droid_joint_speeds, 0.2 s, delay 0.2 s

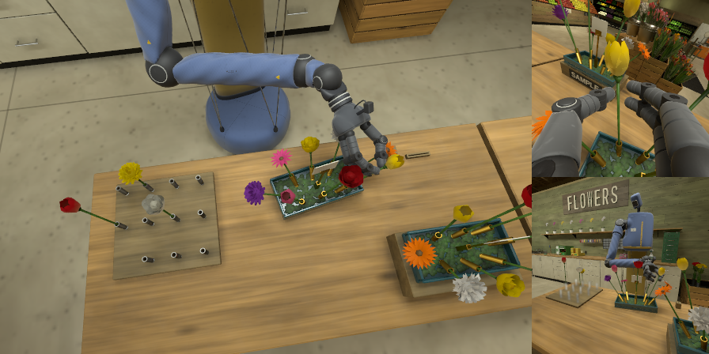R joints 27 11 -64 99 45 -47 91, 849 151 1006, 93 19 -31, 26 -95 20, 17, tips 0 -21 177, 15 19 178, -15 18 178. Torso joints 888. Base. Camera 1036 -212 1711, -33 10 -94, 32 95 -1

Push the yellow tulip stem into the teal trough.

[-0.09, 0.09, -0.12, 0.31, 0.33, -0.08, -0.27, 0.89, 0.000, 0.000, 0.000, 0.000, 0.000, 0.000, 0.000, 0.000, 0.000, 0.003, 0.000, 0.000, 0.00]
